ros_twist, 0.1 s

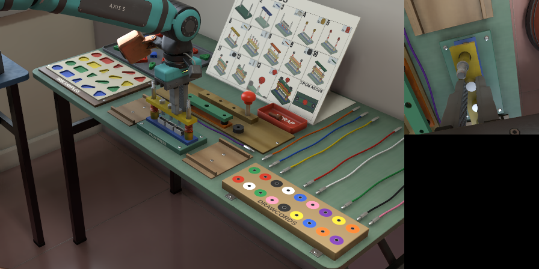R 677 4 90, 0 0 -100, -100 -4 0, 13. Base. Camera -113 -1031 811, 55 65 -52, 77 -64 1

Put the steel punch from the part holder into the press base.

twist: {linear: {x: -0.003, y: -0.001, z: 0.000}, angular: {x: 0.00, y: 0.00, z: 0.00}}
gripper: {position: 0.006}
cmd_vel: {linear: {x: 0.000, y: 0.000}, angular: {z: 0.00}}
